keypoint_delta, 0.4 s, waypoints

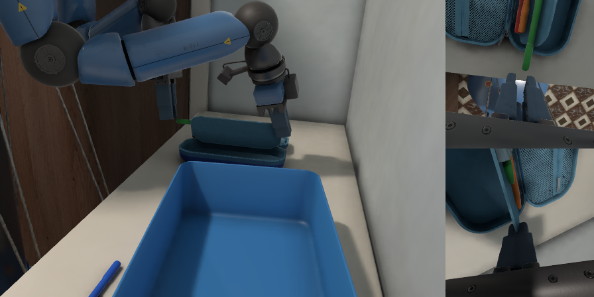R 131 240 743, 33 90 29, 20 -37 91, 2. L -107 236 810, 11 98 -16, -22 -13 -97, 14. Base. Camera 317, 2 36 93, 100 -4 0

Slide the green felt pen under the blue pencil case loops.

R500500500501498504500502496 L527507508497501499498501499 B500500500
